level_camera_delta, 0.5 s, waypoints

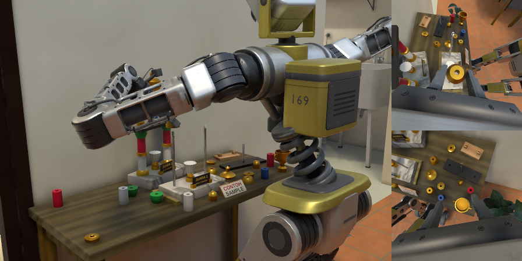R 295 326 1520, -40 91 14, 34 0 94, 64. L -76 285 1284, 61 71 36, 51 0 -86, 42. Base. Camera 532, 0 24 97, 100 1 0

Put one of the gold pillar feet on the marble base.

R500500500 L500644502500500500492 B500500500
